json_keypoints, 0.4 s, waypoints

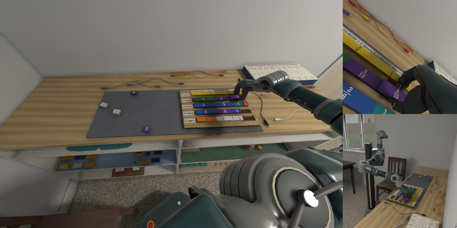R 352 -640 43, 5 -3 -100, 88 -47 6, 21, tips 15 29 124, 23 64 125, 6 65 125, -10 43 56, -22 42 51. Base. Head -32 52. Camera 114 -46 546, 52 -32 -79, -53 -85 0
{"arm": {"points": [346.8, -636.5, 163.1, 334.5, -630.8, 42.1, 370.3, -650.0, 44.4], "thumb": [15.2, 28.7, 123.8], "index": [23.4, 64.4, 124.9], "middle": [5.8, 64.5, 124.9], "ring": [-10.0, 43.4, 55.8], "little": [-21.7, 41.5, 51.3]}, "base": [0.0, 0.0, 0.000], "head": [-0.558, 0.910]}

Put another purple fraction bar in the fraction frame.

{"arm": {"points": [347.4, -635.7, 157.4, 341.6, -633.4, 36.9, 364.3, -645.7, 38.3], "thumb": [17.2, 48.3, 117.5], "index": [22.1, 54.4, 122.0], "middle": [5.9, 55.0, 120.8], "ring": [-10.3, 42.8, 55.9], "little": [-21.2, 41.1, 51.8]}, "base": [-0.1, 0.0, 0.000]}
